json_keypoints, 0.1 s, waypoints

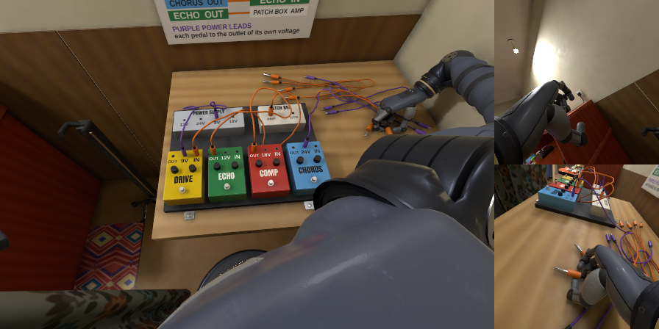R 196 -626 -4, -31 25 -92, 64 77 0, 12, tips 18 27 106, 17 66 108, 6 43 75, -10 41 66, -22 39 60. L 521 288 226, 86 0 -51, -51 0 -86, 33, tips 16 -14 110, 15 -80 110, 6 -43 74, -10 -40 66, -21 -39 60. Base. Head -35 60. Camera 103 -35 530, 40 -29 -87, -58 -82 0
{"right": {"points": [232.7, -656.5, 106.0, 185.4, -638.6, -4.0, 205.9, -613.7, -4.0], "thumb": [17.7, 27.2, 106.2], "index": [17.4, 65.7, 107.6], "middle": [5.9, 43.3, 74.6], "ring": [-9.6, 40.7, 66.1], "little": [-21.5, 39.3, 59.6]}, "left": {"points": [417.7, 288.4, 286.8, 507.9, 287.9, 203.3, 534.7, 288.1, 249.1], "thumb": [15.7, -13.8, 109.6], "index": [15.3, -80.5, 110.0], "middle": [6.4, -43.3, 73.8], "ring": [-9.8, -39.9, 65.7], "little": [-21.5, -38.8, 59.6]}, "base": [0.0, 0.0, 0.000], "head": [-0.615, 1.055]}

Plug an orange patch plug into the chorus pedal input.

{"right": {"points": [228.6, -658.2, 95.0, 182.9, -636.5, -14.5, 199.1, -617.0, -14.5], "thumb": [16.3, 30.5, 107.2], "index": [18.4, 59.3, 107.9], "middle": [5.7, 43.3, 74.7], "ring": [-9.8, 40.1, 65.7], "little": [-21.2, 39.4, 59.2]}, "left": {"points": [418.8, 285.0, 287.9, 508.9, 284.8, 204.3, 535.7, 284.8, 250.0], "thumb": [15.7, -13.8, 109.7], "index": [15.2, -80.6, 110.0], "middle": [6.4, -43.3, 74.0], "ring": [-9.8, -40.0, 65.0], "little": [-21.4, -38.7, 59.8]}, "head": [-0.611, 1.054]}
